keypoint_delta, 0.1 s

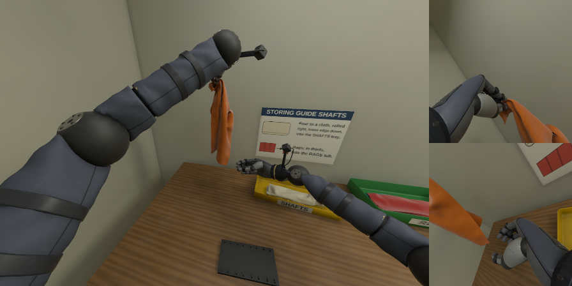R 111 361 527, -98 17 5, 8 22 97, 33, tips 14 23 124, 21 71 125, 4 71 125, -12 72 122, -28 74 110. L 5 9 590, -8 70 71, 17 71 -68, 0, tips 15 -37 125, 22 -51 126, 4 -52 127, -13 -47 122, -28 -48 109. Base. Head 0 25. Camera 1401, 0 42 91, 100 0 0

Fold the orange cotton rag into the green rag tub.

R483520524500472484492478492t500500500i500500500m500500500r500500500l500499500 L500500500t502478492i498513495m501508496r500500500l500500500 B500500500 E500500
